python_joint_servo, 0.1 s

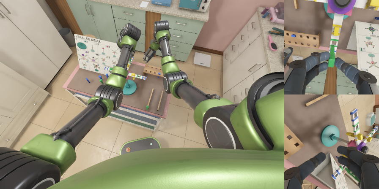R joints 4 42 64 1 -97 -128, 680 -185 269, -25 54 -80, -51 62 59, 23, tips 0 -20 145, 12 19 146, -12 19 146. L joints -29 45 64 -37 -94 -91, 718 -58 312, 21 -18 -96, 47 88 -6, 8, tips 0 13 145, 12 -12 146, -12 -13 146. Torso joints 750. Base. Camera 97 -15 934, 43 -10 -90, -22 -98 0
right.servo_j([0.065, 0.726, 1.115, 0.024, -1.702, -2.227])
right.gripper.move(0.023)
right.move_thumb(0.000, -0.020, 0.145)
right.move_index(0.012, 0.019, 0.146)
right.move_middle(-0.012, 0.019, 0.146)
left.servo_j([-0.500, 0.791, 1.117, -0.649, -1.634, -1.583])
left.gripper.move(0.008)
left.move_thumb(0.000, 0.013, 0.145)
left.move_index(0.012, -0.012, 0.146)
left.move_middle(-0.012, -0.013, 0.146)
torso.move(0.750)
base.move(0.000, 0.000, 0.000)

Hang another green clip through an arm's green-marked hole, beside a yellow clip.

right.move_index(0.012, 0.018, 0.146)
left.servo_j([-0.500, 0.791, 1.113, -0.652, -1.630, -1.586])
left.gripper.move(0.000)
left.move_thumb(0.000, 0.005, 0.142)
left.move_index(0.012, -0.005, 0.144)
left.move_middle(-0.012, -0.006, 0.144)
